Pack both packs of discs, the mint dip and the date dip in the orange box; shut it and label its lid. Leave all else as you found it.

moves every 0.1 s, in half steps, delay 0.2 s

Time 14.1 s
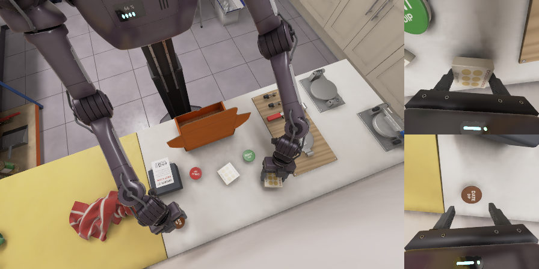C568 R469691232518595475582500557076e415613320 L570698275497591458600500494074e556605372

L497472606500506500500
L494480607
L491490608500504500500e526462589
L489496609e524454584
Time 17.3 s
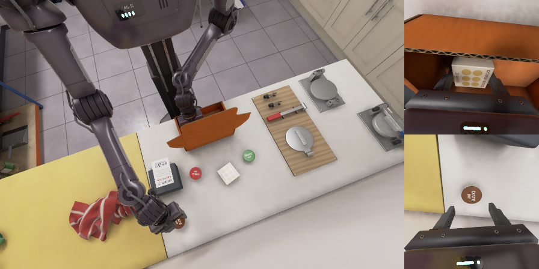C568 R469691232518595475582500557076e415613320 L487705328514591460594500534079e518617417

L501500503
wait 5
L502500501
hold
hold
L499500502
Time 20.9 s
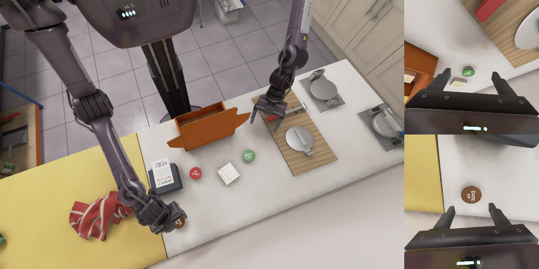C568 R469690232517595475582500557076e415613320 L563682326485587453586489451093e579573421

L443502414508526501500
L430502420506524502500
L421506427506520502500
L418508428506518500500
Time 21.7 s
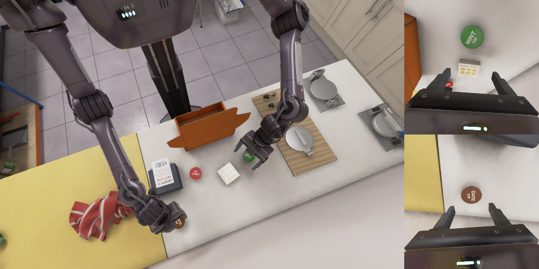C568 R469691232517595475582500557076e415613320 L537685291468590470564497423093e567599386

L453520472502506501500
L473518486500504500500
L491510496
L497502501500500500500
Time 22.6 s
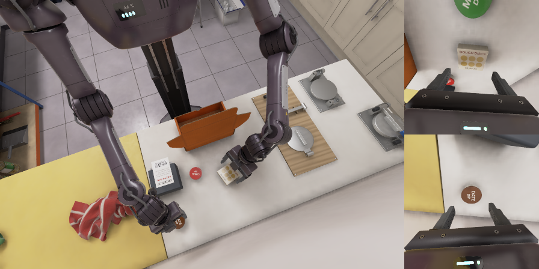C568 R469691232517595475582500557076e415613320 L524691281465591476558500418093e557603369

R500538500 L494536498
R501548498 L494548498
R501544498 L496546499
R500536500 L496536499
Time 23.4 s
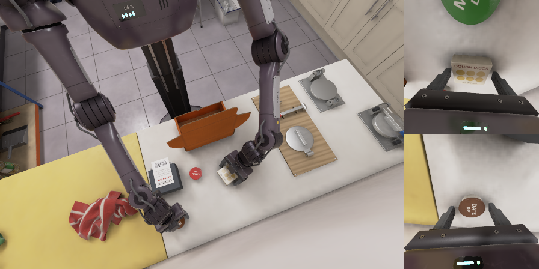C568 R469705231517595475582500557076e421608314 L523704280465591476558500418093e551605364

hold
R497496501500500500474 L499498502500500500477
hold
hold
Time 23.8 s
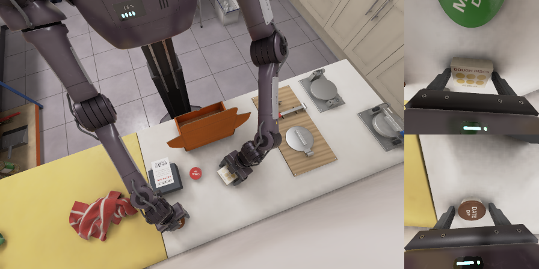C568 R470706231517595475582500557076e422607313 L523706280465591476558500418093e550605363

R499496504
hold
hold
hold
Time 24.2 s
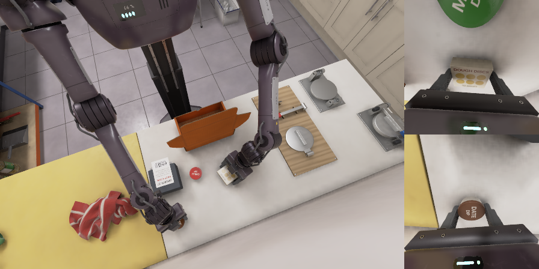C568 R470706231517595475582500557055e422607313 L523706280465591476558500418076e550605363

R499496504498500499494
L499498504500500500495
hold
hold
hold
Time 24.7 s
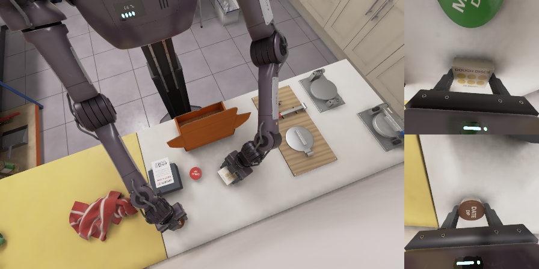C568 R470706231518595474582500557054e421608313 L523706280465591476558500418074e550605363

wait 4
R496496505 L497496501
hold
hold
hold
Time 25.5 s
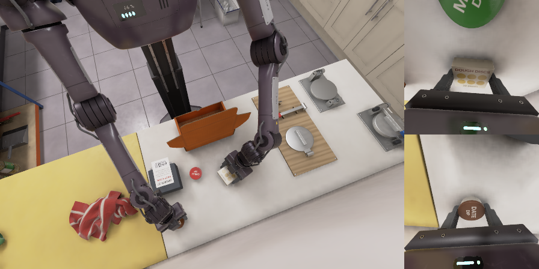C568 R469706231518595475582500557054e421608314 L523706280465591476558500418074e550605363

L502484505
L507468511500498500500
L522454526500496500500
L540442541500492500500
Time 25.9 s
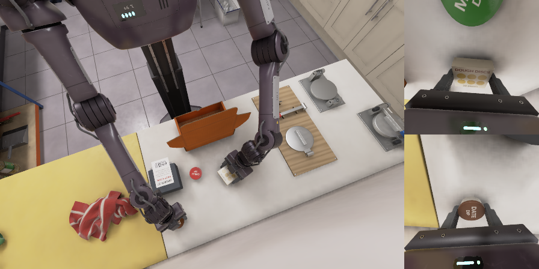C568 R469706231518595475582500557054e421608314 L523704281465591476558500418074e551605364

L556440555500490500500
L563444564500488500500
L568450570500486500500
L569454573499484502500
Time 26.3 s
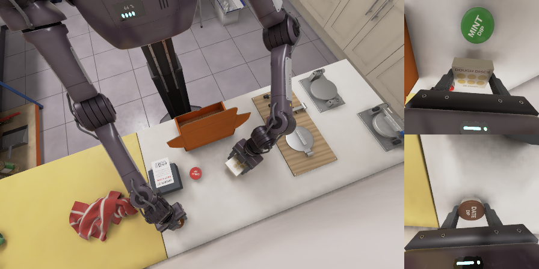C568 R469706231518595474582500557054e421608314 L533692290468591474563500422074e561603377

L565458576499484502500
L565462578500484500500
L563466583500482500500
L559470586500480500500
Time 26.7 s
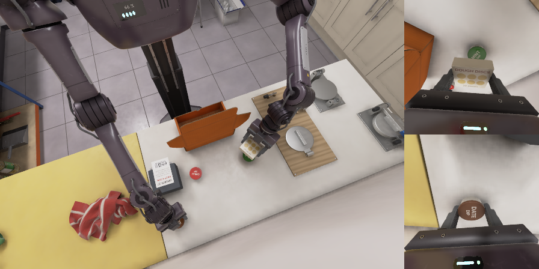C568 R469706231518595474582500557054e421608314 L548682307471591470572500431074e571595396

L548476593500478500500
L536484597500476500500e531400559
L513494595500474500500
L489502592500472500500
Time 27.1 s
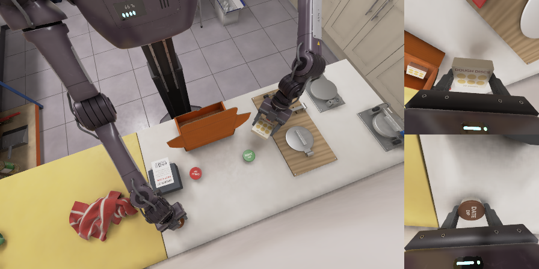C568 R470706231518595474582500557054e421608314 L561677326476591465582500443074e579579414

L457512580500472500500
L430518566498470499500
L412518546499470497500
L400514528500470500500
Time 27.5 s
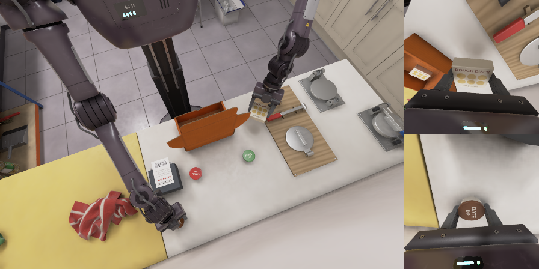C568 R469706231518595474582500557054e421608314 L556678344483591461592500462074e584559419

L395506507500470500500
L393498494500470500500
L394494479500468500500
L401494469500466500500
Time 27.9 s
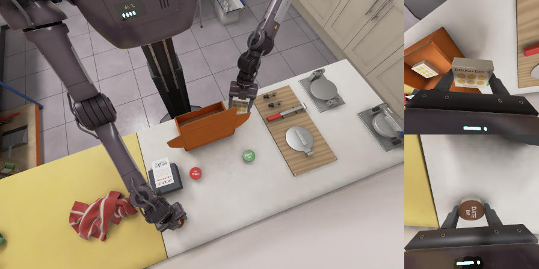C568 R469706231518595474582500557054e421608314 L534681349494591458599500485074e577569427

L413500465500466500500
L432508466498464499500
L458526469498464499500
L481546476500468500500
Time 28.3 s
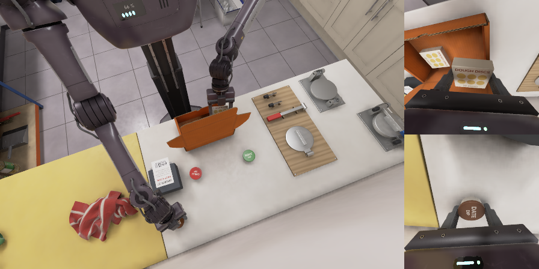C568 R469706231518595474582500557054e421608314 L514681342504591458599500511074e559591433

L497564486500476500500
L505574493500484500500
L504568500
L501554503e487514482
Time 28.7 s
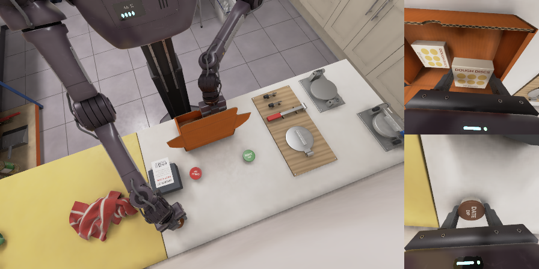C568 R469706231518595474582500557054e421608313 L511693337513591460595500532074e544605429

L499538504
L499526502500498500512
L499512502
hold
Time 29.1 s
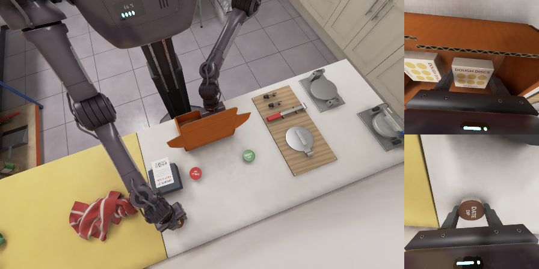C568 R469706231518595474582500557054e421608313 L511704337514591460594500534074e540608426

hold
hold
hold
R499482504 L499484502
R498466510 L497464501
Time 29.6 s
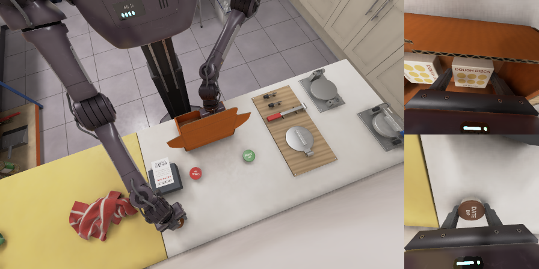C568 R469706231518595474582500557054e421608313 L511705337514591461594500534086e539609426

R495448524500496500500 L496444500
R494436538500492500500 L494430500498502499500
R490430556500490500500 L499430502498504499500
R487430574500488500500 L512438507499506497500
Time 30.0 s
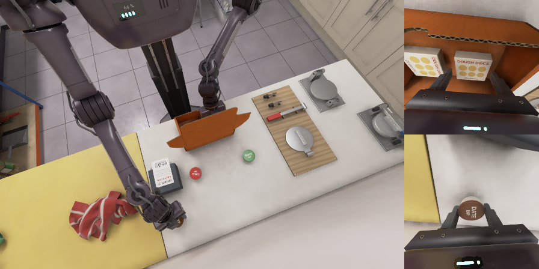C568 R469699234518595475581500558054e416612319 L511698337514591461594500534086e541607428

R480438587500484500500 L534446511500512496500
R477446594502484501500 L552452515498520493500
R472456598502482501500 L574464519497528490500e584426515
R466466601500482500500 L591478519497532490500e594408506
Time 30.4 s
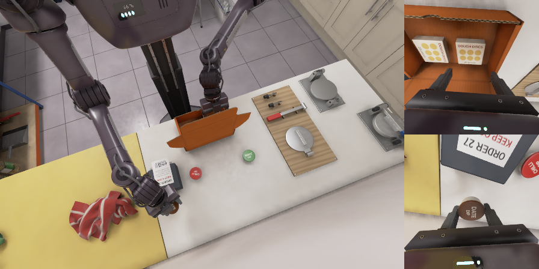C568 R466685248520595476576500566054e407619335 L514684338514590459596499529086e548601431

R457480602501482498500 L601492515498530493500e586406492
R453492602503482499500 L602504508500528494497e574418479
R453502602502482501500 L601512499502526494500
R459506604502484501500 L599512488503524497493
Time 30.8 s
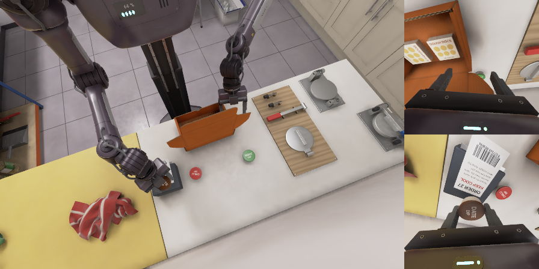C568 R458677270523595479566500575054e400620356 L533679342510589455599492507086e567583432

R472504607500486500500 L594504471504524500500
R490500612500486500500 L586498458506526500490
R512496609501486498500 L562492444508524501500
R531492604501488498500 L536492432510522502500
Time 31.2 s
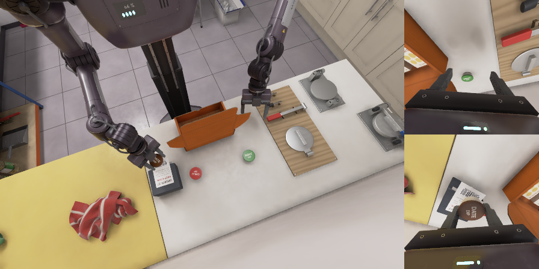C568 R450677293525595482557500582054e389616374 L556681339503589456599490487079e577571426

R548492595500490500500 L504498422510520502500
R563496583500490500500 L473506417512518502500
R578504566501492498500 L452514418511516504500
R590512551501494498500 L442520421509514504500
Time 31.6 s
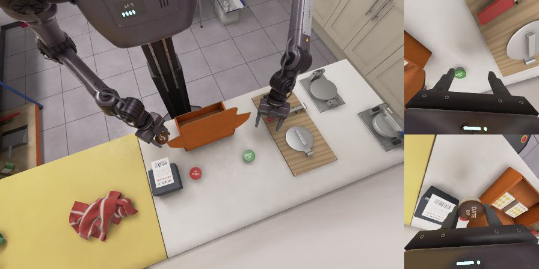C568 R457676316527595485549500587054e371607377 L565680324495592461595493470076e577581417

R595526538500494500500 L441528431507510503500
R591540526500494500500 L445532443507508503500
R572556514 L462530464
R546566509501498498500 L480524484502502501500
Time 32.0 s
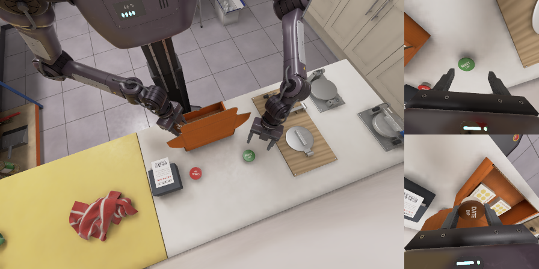C568 R475679327527595486544501590054e375613361 L554685307488594469592498460076e570597400

R521564506 L491514496
R505554504
R497538503
R496524500500500500514
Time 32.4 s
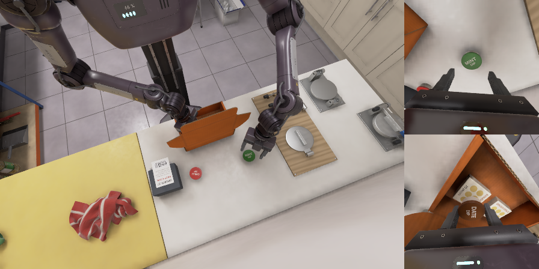C568 R487693328528595487543500590054e386618357 L549691301487595472591500458076e565602393

R498512499 L497498501
hold
hold
hold
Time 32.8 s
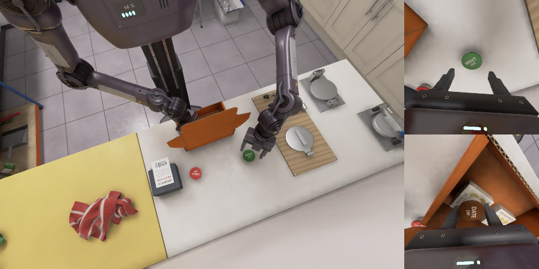C568 R487699328528595487543500590054e388618357 L548691301487595472591500458076e565602393

hold
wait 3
R497500501
R498502499
hold
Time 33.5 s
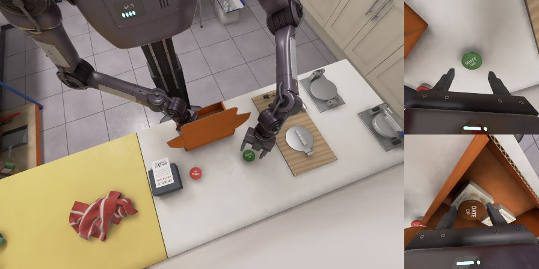C568 R487699328528595487543500590068e388618357 L548691301487595472591500458076e565602393

hold
hold
L497508501
L496522499
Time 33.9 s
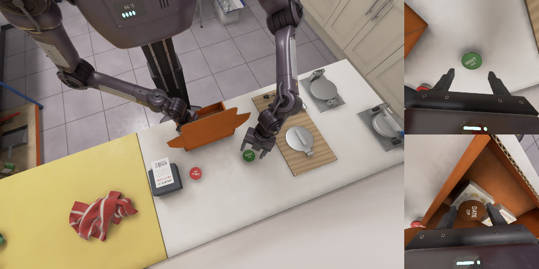C568 R487699328528595487543500590068e389618357 L548691301487595472591500458076e565602393

L495538496
L497548497
L497546497
L498536499
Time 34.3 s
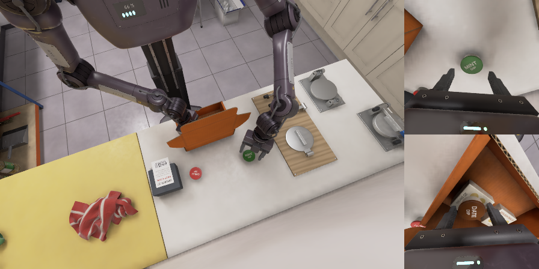C568 R487699328528595487543500590068e389618357 L548697300487595472591500458076e564603391

L498526499
L497518501
L497510501
hold
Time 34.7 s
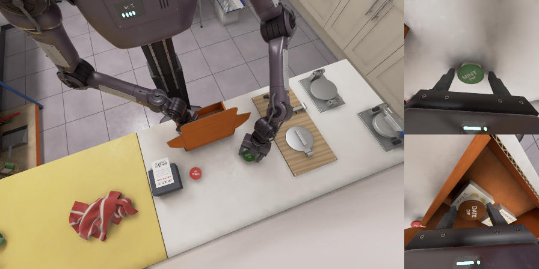C568 R487699328528595487543500590068e389618357 L548705300487595472591500458076e561606388

hold
L497498501501500498474
hold
hold
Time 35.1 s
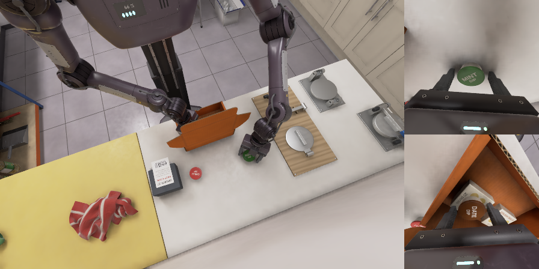C568 R487699328528595487543500590068e389618357 L548706300487595472591500458076e560606388

hold
L499498502
hold
hold
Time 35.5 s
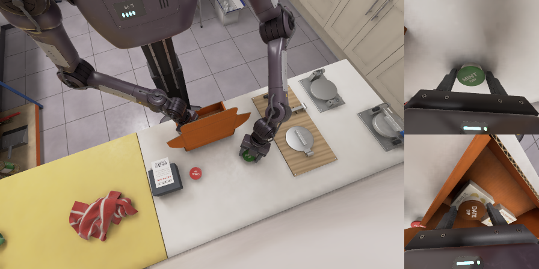C568 R487699328528595487543500590068e389618357 L548706300487595472591500458059e560606388

hold
L497498501500500500494
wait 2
R497484501 L499484504
R497466501 L504468508
R495448502501500498500 L514452525
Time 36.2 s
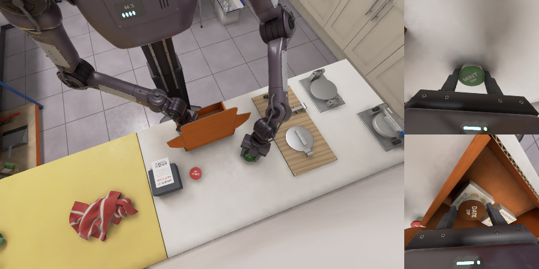C568 R487699328528595487543500590068e389618357 L548706300487595472591500458054e560606388

R489438502500500496500 L527442542
R468434499498502489500 L538444563
R448438495495502479500 L545450579
R429448490494502470500 L545460590
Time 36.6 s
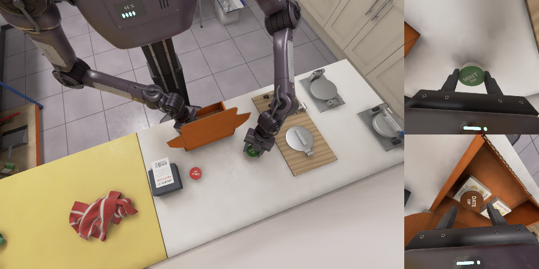C568 R486689328529595487543500590068e384617358 L552697305487595472591500458054e565602395

R415456483494502466495 L538470593
R414460468492500465500 L517478592
R421462453491496467477 L494482585
R431460438492492469500 L463486576
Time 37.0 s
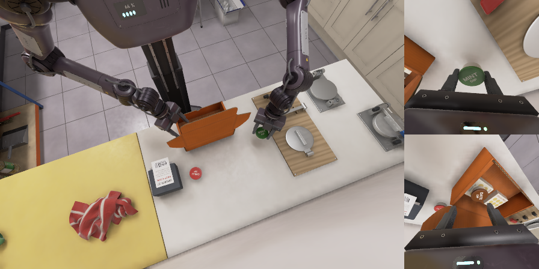C568 R472677326547587483544494590068e364605365 L561688324487595472591500458054e574589411

R445456426492490476482e445434443 L438486569
R458456414490488481500 L420482560
R469462407490486486500 L408478551
R479468402491488490500 L400478539
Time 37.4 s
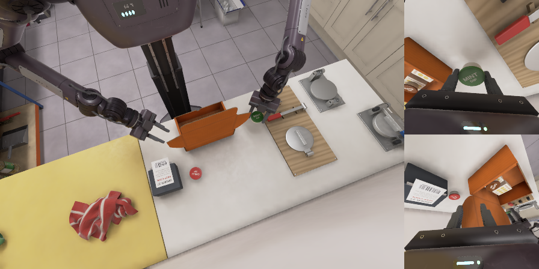C568 R457668312566573481537491592033e347589356 L554685341487595472591500458054e578575421

R486472401491488495500 L397480523e489516513
R493478399493488497500 L399486496e472552507
R496482398494490498500 L404496472
R500486397494492498500 L414512455
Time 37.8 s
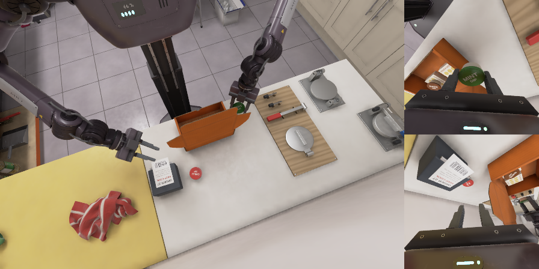C568 R452661291573566483527495596032e346585344 L533680349487595472591500458054e577573424

R502488398494492498500 L428528447
R501488400495494496500 L450548458
R503488407497494497500 L472562472
R505490431497496497500 L490560488
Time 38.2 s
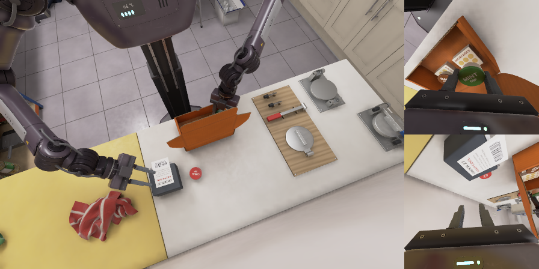C568 R452658268576564485520498598032e353591332 L514683340487595472591500458054e566593423

R504492456 L498552499
R500496483 L500538504
L500526506498500499514
L501512503
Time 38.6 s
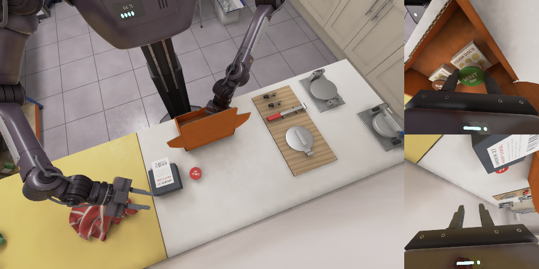C568 R453656251578561487517500599032e360593322 L511696336487595473591500458054e559601419

hold
hold
hold
hold
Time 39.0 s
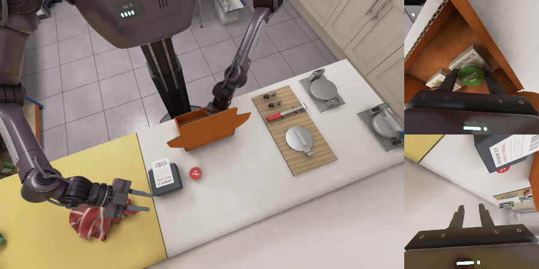C568 R453656251578562486517500598032e361593322 L511699336488595472591499458068e558602418

hold
hold
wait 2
R501498503 L501500503
R503498503
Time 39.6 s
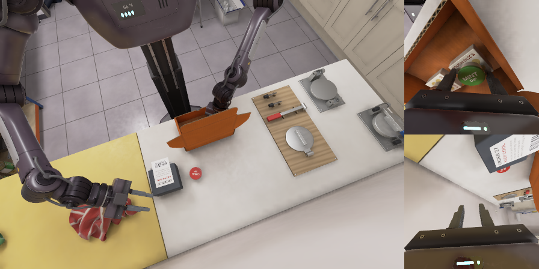C568 R453656251578562486518500598032e361593322 L511699336488595472591499458068e558602418

L501500503
hold
hold
L501484503
L501466503
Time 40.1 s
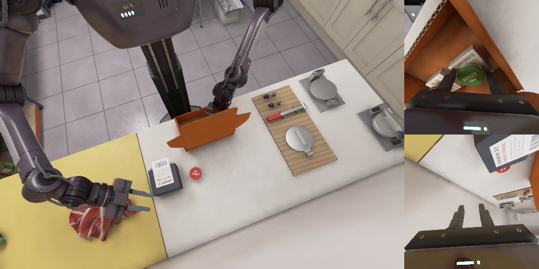C568 R453656251578562486518500598032e361593322 L511699336487595472591499458068e558602418

L503452503499500502500
L510442508497500501500
L527442519492500504500
L546446530487502506500
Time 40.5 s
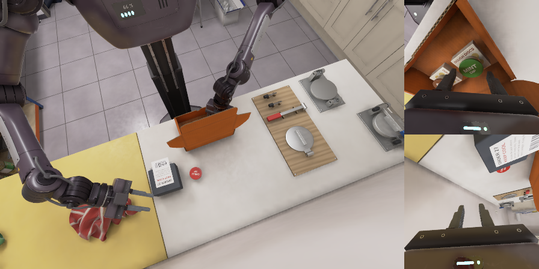C568 R453656251578562486518500598032e361593322 L511691336487595471591500458068e560600420

L567448538483504506500
L579450540480504507500
L587456537478504509500
L591462526475506510500
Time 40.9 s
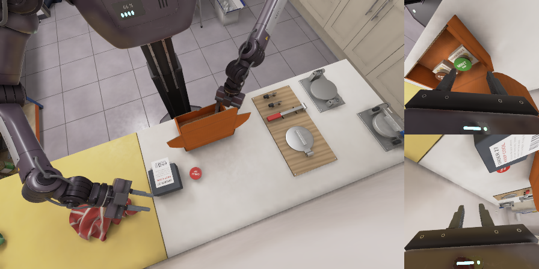C568 R453656251578561486517500598032e361593322 L523679343483591462590499456068e572582426

L594466506472506511500
L595468487472508511492
L591474464475508510500
L581478443477508511476
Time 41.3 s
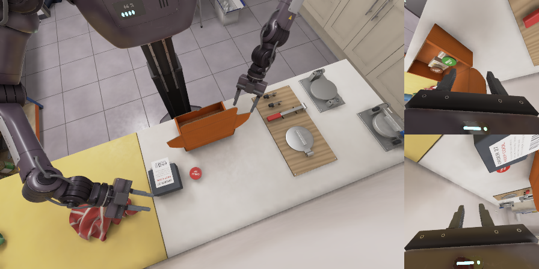C568 R453656251578562486517500598032e361593322 L543671347474581447588497453068e585554419

L559476424479508511500
L536472411481510510470
L512464406486512508500
L495458406493512508500
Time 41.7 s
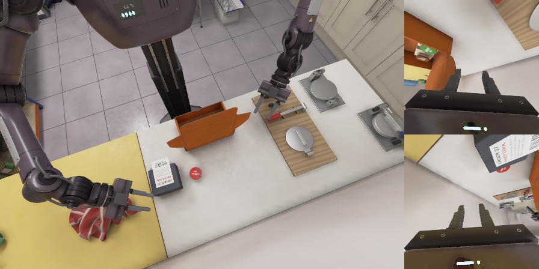C568 R453656251578562486518500598032e361593322 L558666332464568437585496447040e586551416

L484452406498510506500
R497500501 L481450409503510503500
L481448414503510503500
L483450421501508503500
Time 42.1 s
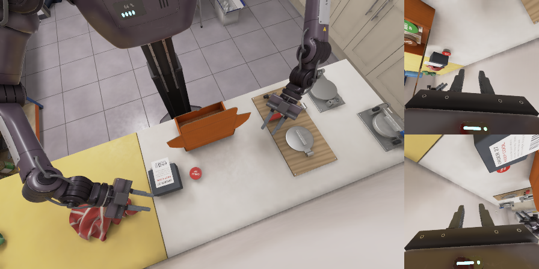C568 R453656251578562486518500598032e361593322 L558656311455563437580498440032e582566418

L488460442499506502500
L492474465499504502500
L496488483
hold
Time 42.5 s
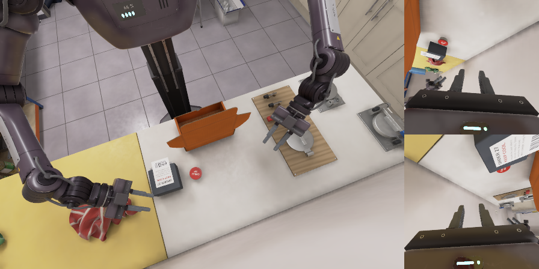C568 R453656251578562486518500598032e360593322 L555647295450562440577500436032e581577409

L499498504
hold
hold
hold
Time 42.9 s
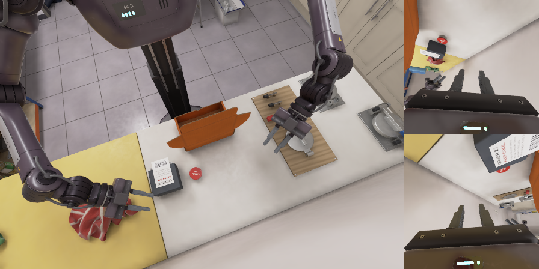C568 R453656251578562486518500598032e360593322 L555646294450562440577500436032e581578407

B497501500
B488505500
L498498506497500501500 B475510500
L500496513497500501500 B464514500
B454518500
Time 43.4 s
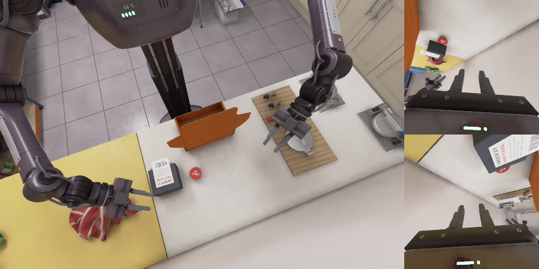C568 R453656252578562487517499598032e360593324 L554647295450562440577500436032e581578409

B447521501
L502498505 B444523501
B444522500
B448521500
